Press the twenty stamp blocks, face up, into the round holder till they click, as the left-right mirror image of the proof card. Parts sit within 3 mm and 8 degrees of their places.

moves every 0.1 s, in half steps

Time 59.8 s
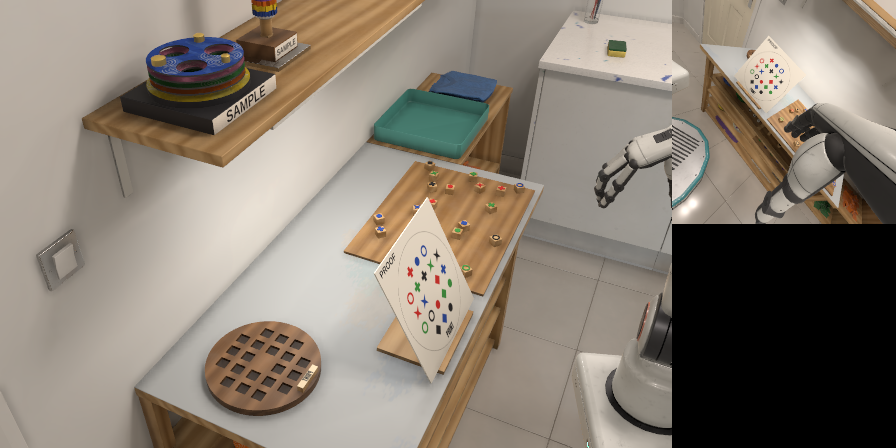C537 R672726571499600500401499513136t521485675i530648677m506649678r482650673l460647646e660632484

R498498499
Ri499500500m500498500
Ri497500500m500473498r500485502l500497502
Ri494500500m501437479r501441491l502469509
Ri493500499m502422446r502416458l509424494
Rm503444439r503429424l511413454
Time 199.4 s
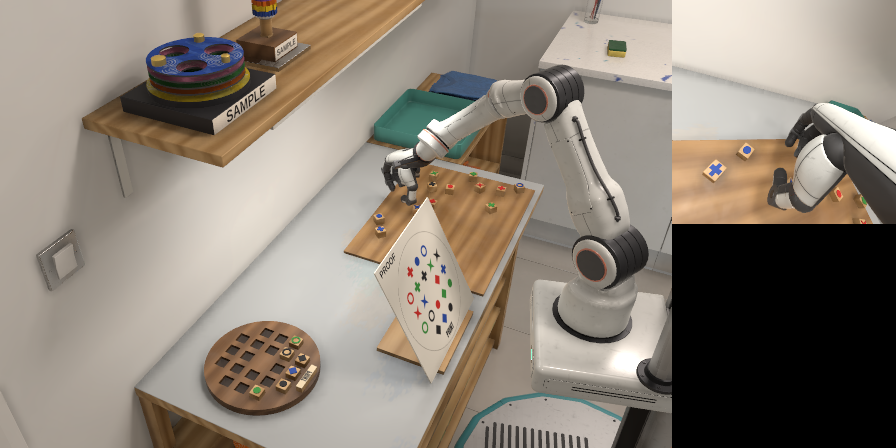C537 R542782660499600499457500590027t523533655i524600656m508562605r486557594l470555585e607653565

R576502566502540497500
R581502566502542497500
R582504565502544497500
R583506563504542498500
R584508559504542498500
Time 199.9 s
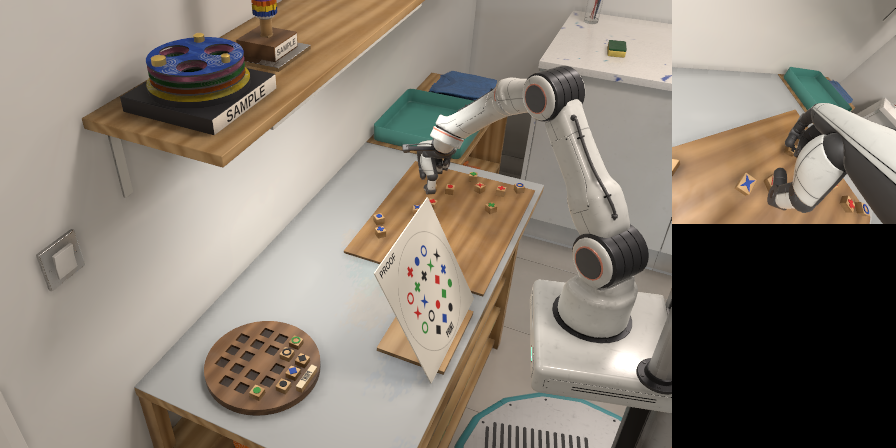C537 R564784677499600499495501600027t523533655i524600656m508562605r486557594l470555585e610657572

R577510550501538498500
R567512543501532498500
R557514534502526497500
R543516525502522497500
R528516516502514497500
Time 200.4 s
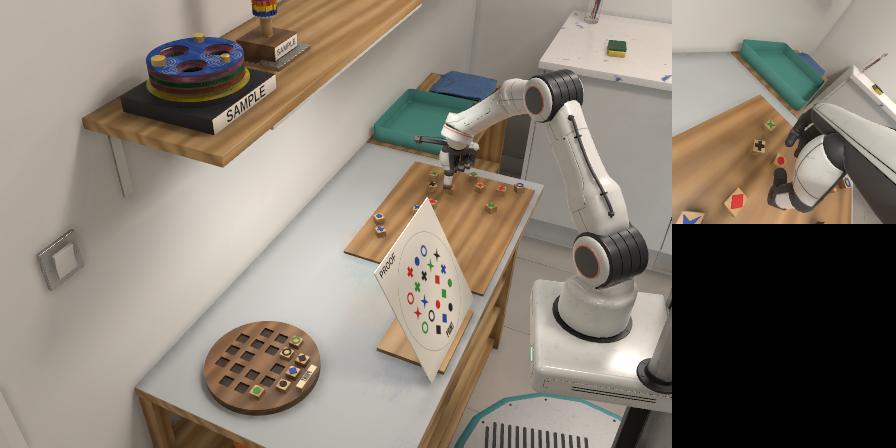C537 R581789688499600499524501597027t523533655i524600656m508562605r486557594l470555585e612662579

R513514509502506497500
R503508502
hold
hold
hold
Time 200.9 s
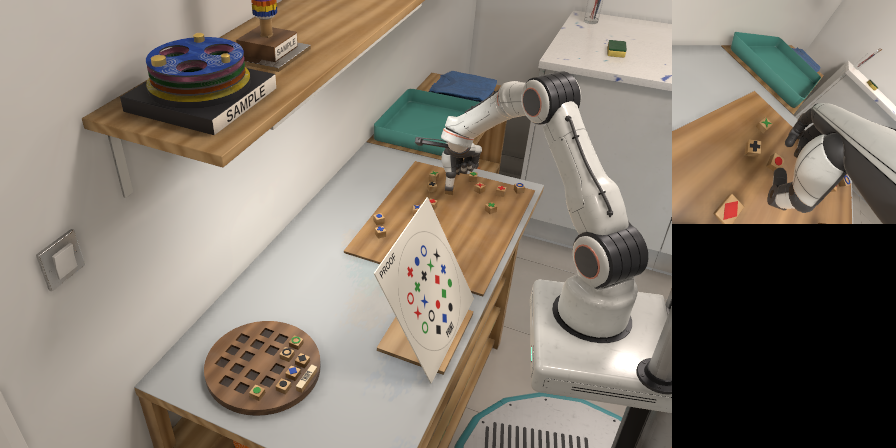C537 R583791689500600500527500596027t523533655i524600656m508562605r486557594l470555585e612663580

R501498498
hold
hold
hold
hold
hold
R499496497
hold
R499498497
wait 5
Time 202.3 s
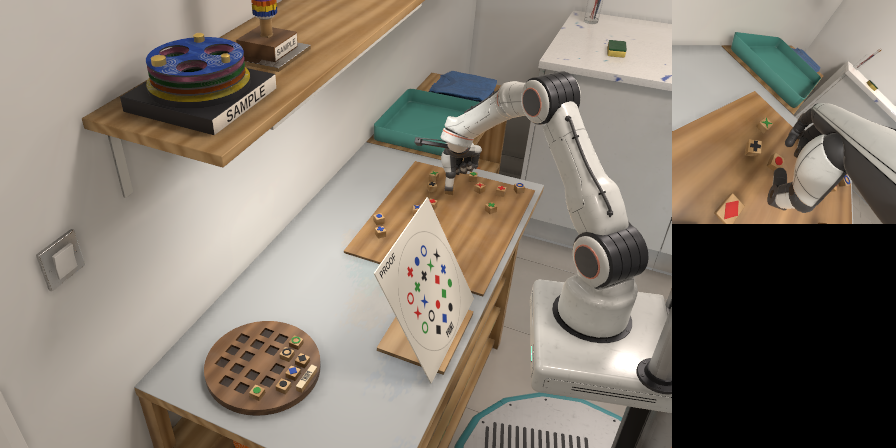C537 R583791689500600500527500596027t523533655i524600656m508562605r486557594l470555585e612663580

R506508499t501507500i500496500
R509518501
R508522503501500503500i500496500
R506518502i500496500
R506514499t500501500i500496500
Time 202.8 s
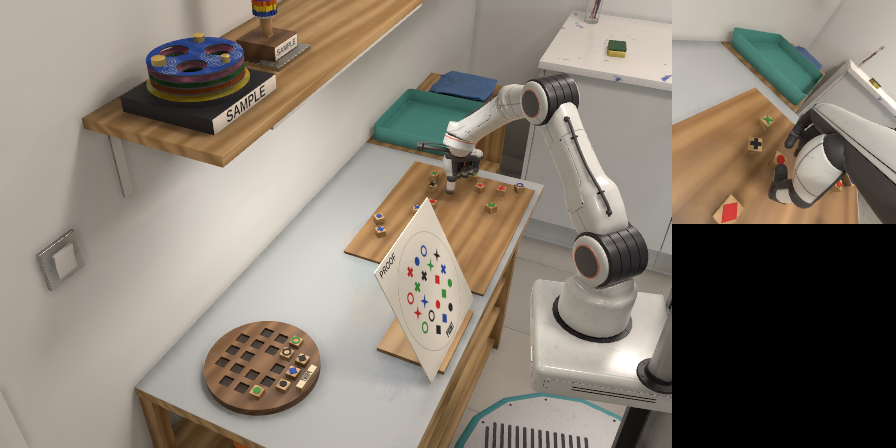C537 R584795690499600500527500596018t524540655i524596656m508562605r486557594l470555585e612665582

R503508499t500501500i500495500
Rt500502500i500495500
Rt500503500i500495500
Ri500495500
Rt500503500i501495500
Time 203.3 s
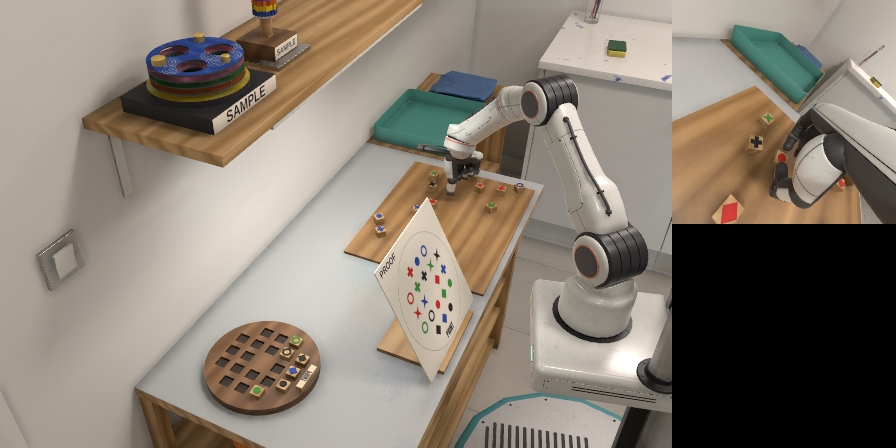C537 R585797690499600500527500596012t524543655i525590657m508561605r486557594l470555585e612666583

Rt500503500i501495500
Rt500503500i501495500
Rt500503500i500495500
Rt500500499i500498499r500500499
R499492497t500501498i500498498m500501497r500501497l501501497
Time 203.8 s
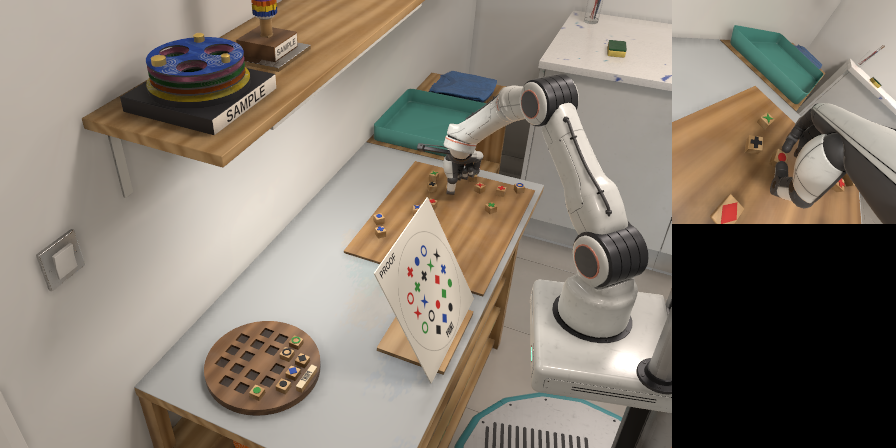C537 R585797690499600500527500596008t524545655i525586658m508561605r486557594l470555585e612666583

R499484497t501503498i501496498m501500496r500500496l501500496
R501474498m501500495r500500496l501500496
R502468497i500497499m500500496r500500496l500501497
R502470497m500501496r500501497
R501474498l500501498
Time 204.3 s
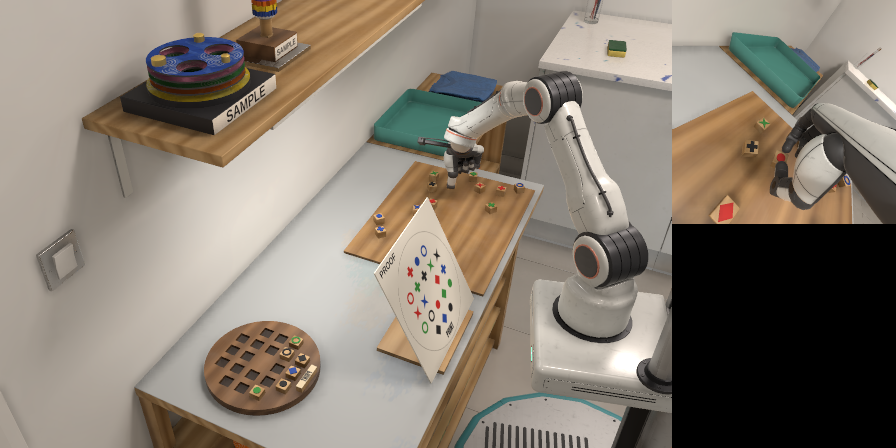C537 R585790690499600500527500596008t525544655i525585657m509562598r486557588l470557579e613663580

R501486498t500503499r500502498
hold
hold
R490494486500494500500
R478488471500488500500
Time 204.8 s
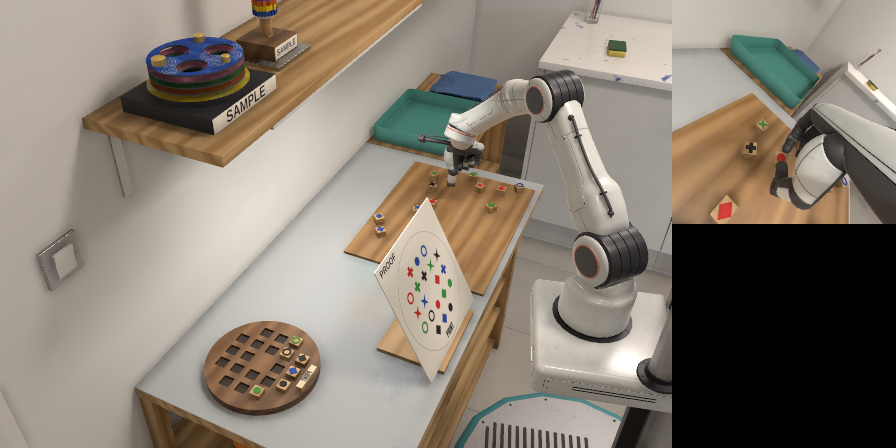C537 R584789689499600500525500597009t525544655i525585657m509563597r486559586l469557578e613662579

R460482455500478500500
R444480443500470500500
R426478431500464500500
R415478421497458501500
R410480418497456501500
